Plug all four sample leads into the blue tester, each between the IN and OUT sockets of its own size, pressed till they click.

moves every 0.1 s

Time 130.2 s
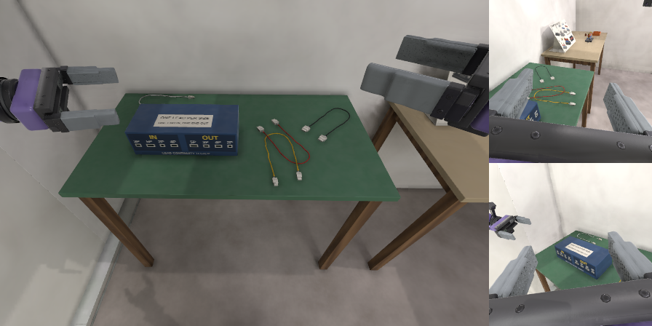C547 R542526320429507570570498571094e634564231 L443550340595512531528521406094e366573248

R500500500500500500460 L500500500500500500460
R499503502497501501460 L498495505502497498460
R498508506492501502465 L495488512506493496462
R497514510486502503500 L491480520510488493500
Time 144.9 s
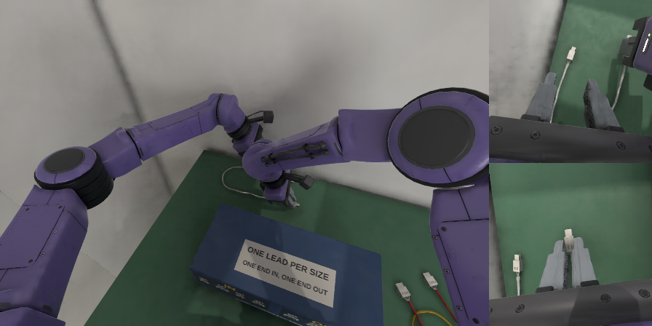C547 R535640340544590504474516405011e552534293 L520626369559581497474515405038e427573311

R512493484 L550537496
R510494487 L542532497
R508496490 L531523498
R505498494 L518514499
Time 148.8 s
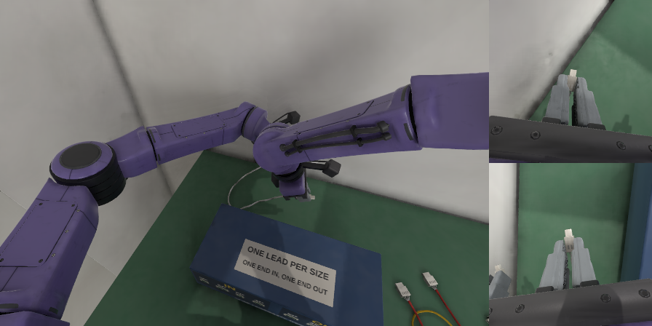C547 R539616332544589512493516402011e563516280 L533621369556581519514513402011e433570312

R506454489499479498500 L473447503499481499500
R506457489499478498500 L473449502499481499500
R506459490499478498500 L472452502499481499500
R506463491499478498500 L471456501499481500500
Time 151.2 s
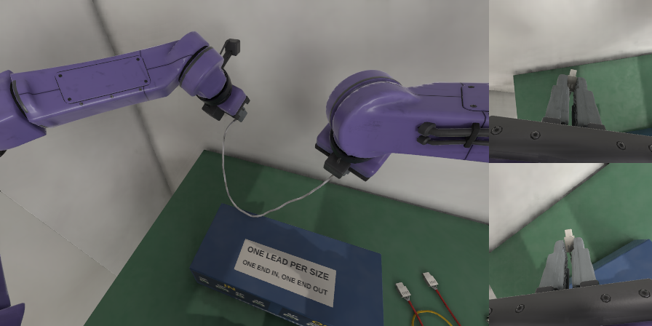C547 R548581325525587542572512432011e602516256 L497580367531580551579509439011e406542299

hold
hold
hold
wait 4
B497500500
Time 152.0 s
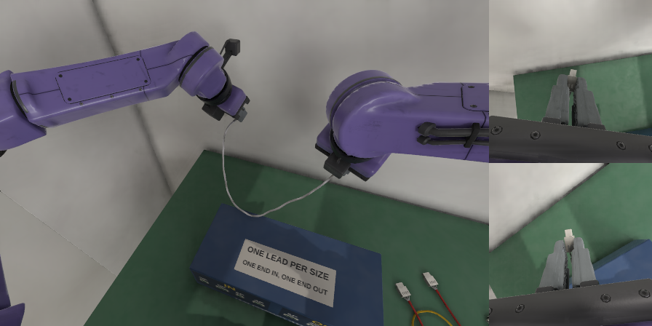C547 R548581325525587542572512432011e602516256 L497580367531580551579509439011e406543299

B489500498
B478500496
B466500493
B456500490
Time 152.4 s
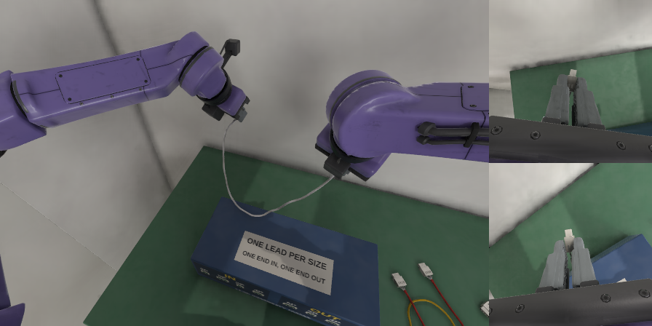C547 R548581324525587542572512432011e602516255 L497581367531581551579509439011e406542297

B448501488
B441501486
B434501486
B429501487
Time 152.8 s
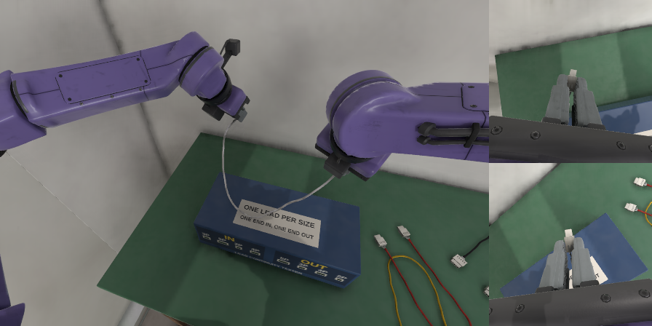C547 R547581324525587542572512432011e602516256 L497581367530580551579509439011e406542298

B426501485
B426501485
B426501485
B429501485
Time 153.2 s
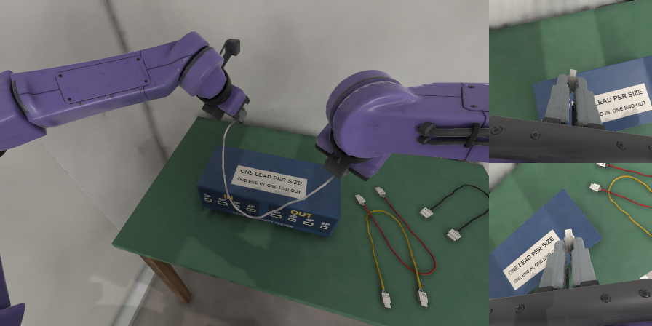C547 R547581325525587542572512432011e602516257 L497580367530580551579509439011e406543299

B433501486
B439501487
B447501489
B456500491
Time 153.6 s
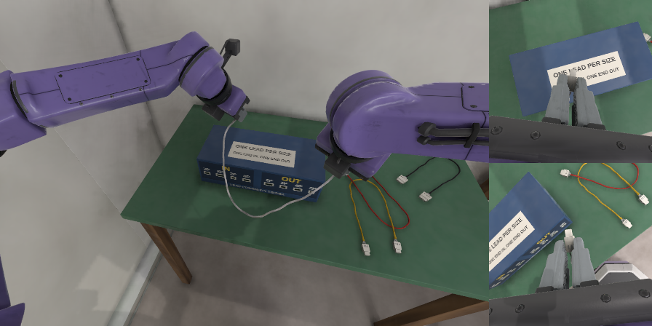C547 R548580325525587543572512432011e602516257 L497580367530580551579509439011e406543299

B465500494
B475500495
B487500496
hold
